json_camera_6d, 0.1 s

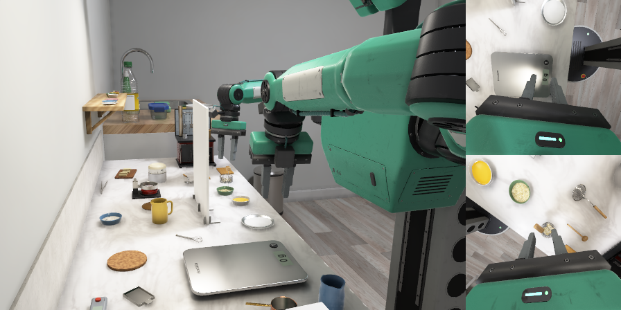R -20 4 1322, -6 99 10, -90 -10 43, 34. L 85 71 775, -5 88 47, 99 -1 12, 30. Base. Camera 405, 1 -97 -23
{"right": {"position": [-0.020, 0.004, 1.322], "rotation": [-0.439, 0.065, -0.896, -0.896, -0.102, 0.431], "gripper": 0.034}, "left": {"position": [0.085, 0.071, 0.775], "rotation": [-0.105, -0.468, 0.878, 0.993, -0.008, 0.115], "gripper": 0.030}, "base": [0.000, 0.000, 0.000]}

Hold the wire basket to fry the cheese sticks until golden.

{"right": {"position": [-0.020, 0.004, 1.321], "rotation": [-0.159, 0.041, -0.986, -0.987, -0.038, 0.157], "gripper": 0.034}, "left": {"position": [0.085, 0.071, 0.775], "rotation": [-0.105, -0.468, 0.877, 0.993, -0.007, 0.115], "gripper": 0.030}, "base": [0.000, 0.000, 0.000]}
